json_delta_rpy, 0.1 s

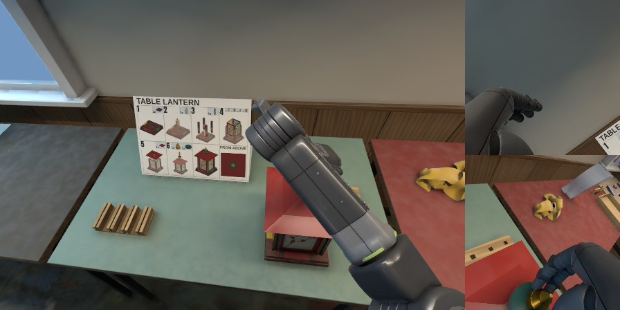R 401 -514 292, 0 0 -100, 19 -98 0, 19, tips 15 30 124, 23 64 125, 5 64 126, -10 43 56, -22 42 51. L 549 62 585, 47 -17 -87, -81 30 -50, 96, tips 15 12 123, 21 -106 124, 4 -106 125, -13 -107 122, -28 -104 102. Base. Camera 101 -330 750, 66 -4 -75, -13 -99 -6

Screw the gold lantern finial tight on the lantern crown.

{"right": {"position": {"x": 0.2, "y": 0.3, "z": -0.6}, "rotation": {"roll": 0.1, "pitch": 0.1, "yaw": 0.5}, "grip": 0.04, "thumb": {"thumb_x": -1.0, "thumb_y": -9.0, "thumb_z": 4.0}, "index": {"index_x": 0.1, "index_y": 3.8, "index_z": 1.2}, "middle": {"middle_x": 0.0, "middle_y": 6.0, "middle_z": 3.0}}}
